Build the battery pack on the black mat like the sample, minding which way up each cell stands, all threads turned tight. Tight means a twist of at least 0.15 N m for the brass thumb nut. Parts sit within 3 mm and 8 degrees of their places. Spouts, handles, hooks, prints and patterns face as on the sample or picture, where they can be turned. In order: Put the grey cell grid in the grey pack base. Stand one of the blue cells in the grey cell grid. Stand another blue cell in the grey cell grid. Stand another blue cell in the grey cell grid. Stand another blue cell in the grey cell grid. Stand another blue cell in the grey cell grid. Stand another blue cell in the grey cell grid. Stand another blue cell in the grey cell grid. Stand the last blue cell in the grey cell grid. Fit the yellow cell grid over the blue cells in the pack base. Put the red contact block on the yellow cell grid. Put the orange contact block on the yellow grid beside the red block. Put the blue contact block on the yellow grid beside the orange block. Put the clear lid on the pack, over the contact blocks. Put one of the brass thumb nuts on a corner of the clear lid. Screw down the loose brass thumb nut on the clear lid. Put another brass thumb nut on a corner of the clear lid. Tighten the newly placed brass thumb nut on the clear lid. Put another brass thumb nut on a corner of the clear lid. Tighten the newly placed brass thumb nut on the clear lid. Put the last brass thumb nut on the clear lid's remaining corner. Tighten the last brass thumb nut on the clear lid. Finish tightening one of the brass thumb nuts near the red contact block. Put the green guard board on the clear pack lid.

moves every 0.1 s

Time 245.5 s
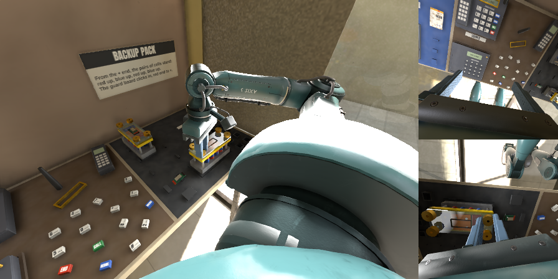C540 R495590339500600500449500414022e569547345 L398544273500600500560500580110e399501199 E447539

R500500500500555500500
R500500500500555500500
R500500500500555500500
R500500500500556500500
R500500500500556500500
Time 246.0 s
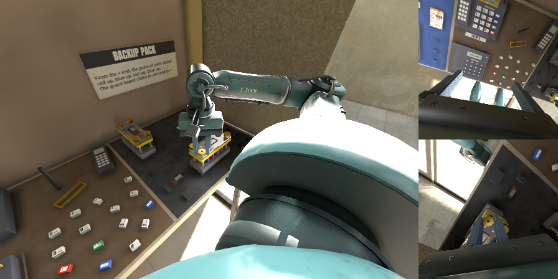C540 R495590339500600500400500492022e570546344 L398544273500600500560500580110e399501199 E447539

R500500500500555500500
R500500500500555500500
R500500500500556500500
R500500500500552500510
R500500500500532500505
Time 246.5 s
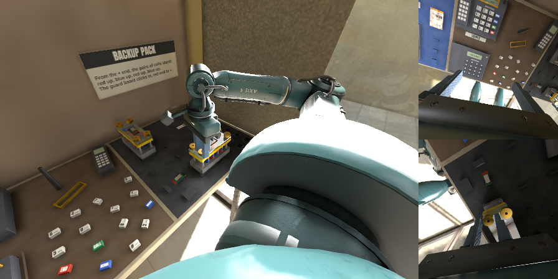C540 R496590339500600500447500585032e569547344 L398544273500600500560500580110e399501199 E447539

R500500500500507500500
R500500500500478500500
R500500500500455500500
R500500500500446500500
R500500500500445500500
